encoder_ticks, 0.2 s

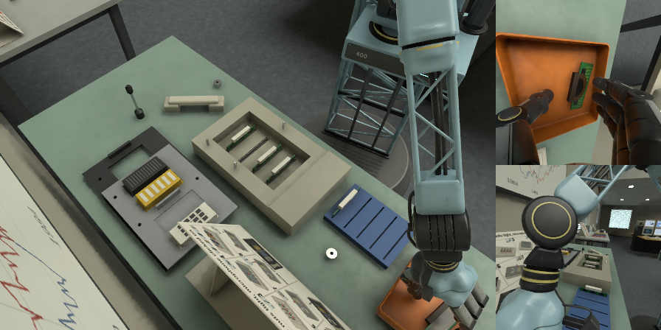R joints -1 48 28 93 2 28 -60, 764 368 58, 10 41 -91, 21 88 43, 69, tips 0 -58 176, 30 33 178, 0 35 179, -30 48 184. Torso joints 480. Base. Camera 1115 100 899, -46 -30 -84, -50 87 -3
2031,2599,2364,3109,2069,2368,1368,69,0,-58,176,30,33,178,0,35,179,-30,48,184,480,0,0,2048

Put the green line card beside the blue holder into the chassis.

1995,2569,2327,3096,2052,2419,1403,76,0,-59,176,30,39,178,0,41,179,-30,58,184,481,0,0,2048
